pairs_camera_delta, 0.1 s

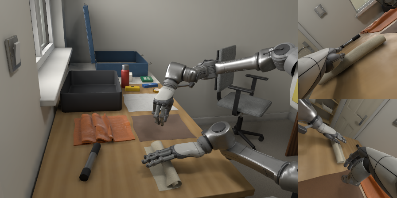R 61 95 1058, -9 95 29, -52 20 -83, 26, tips 15 29 134, 26 71 135, 7 72 135, -11 43 71. L 76 265 890, -40 87 27, 89 31 32, 39, tips 31 -105 101, 29 -155 105, 5 -166 110, -19 -157 105. Base. Camera 551, 5 -93 -36

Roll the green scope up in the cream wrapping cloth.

R: position x=+0 y=+0 z=+0 grip=-1 thumb thumb_x=+0 thumb_y=+0 thumb_z=+0 index index_x=+0 index_y=+0 index_z=+0 middle middle_x=+0 middle_y=+0 middle_z=+0 ring ring_x=+0 ring_y=+0 ring_z=+0 | L: position x=-6 y=+4 z=+0 rotation rx=-0.2 ry=+0.2 rz=-0.3 grip=+7 thumb thumb_x=-2 thumb_y=+7 thumb_z=+7 middle middle_x=+0 middle_y=+0 middle_z=+0 ring ring_x=+0 ring_y=+1 ring_z=+0 | base forward=+0 left=+0 turn_left=+0.0
